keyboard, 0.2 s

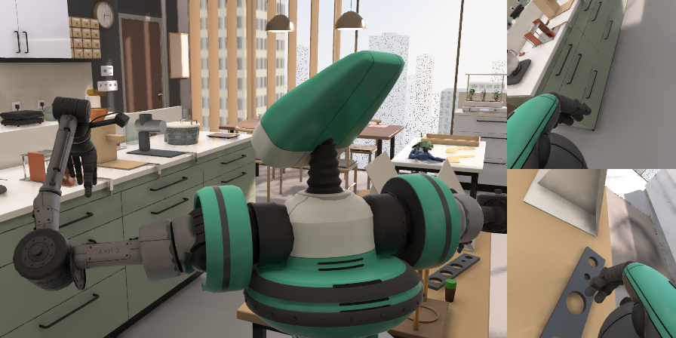R 657 615 1533, 0 100 -2, 72 1 69, 55, tips 15 12 124, 24 82 126, 6 82 125, -10 40 66, -21 39 59. L -396 295 1151, 0 100 0, 24 0 -97, 96, tips 15 12 123, 21 -106 124, 4 -106 125, -13 -107 122, -28 -104 102. Base. Camera 1470, 0 21 98, 100 0 0

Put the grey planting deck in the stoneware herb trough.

R> d2 f22 w2 q1
